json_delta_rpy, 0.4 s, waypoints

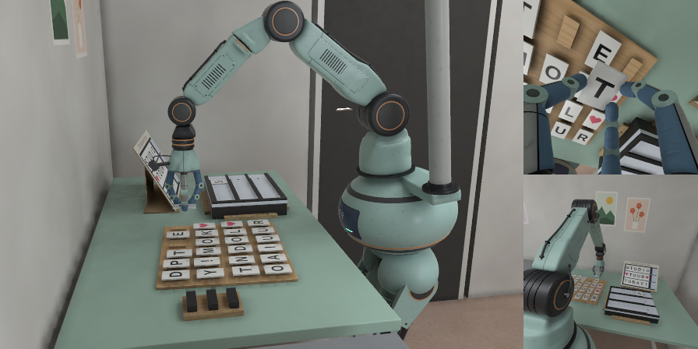R 534 -33 102, 1 2 -100, -7 -100 -2, 38, tips 0 -40 146, 17 12 147, -17 11 147. Base. Camera 612 1329 541, -20 -94 -26, -98 21 0

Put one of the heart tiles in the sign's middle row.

{"arm": {"position": {"x": -33.9, "y": -100.6, "z": -0.3}, "rotation": {"roll": 1.2, "pitch": 0.3, "yaw": 0.3}, "grip": 0.25, "thumb": {"thumb_x": 0.0, "thumb_y": 0.4, "thumb_z": 1.1}, "index": {"index_x": 0.0, "index_y": -2.8, "index_z": -0.4}, "middle": {"middle_x": 0.3, "middle_y": -2.4, "middle_z": -0.8}}, "base": {"forward": -0.1, "left": 0.2, "turn_left": 0.0}}
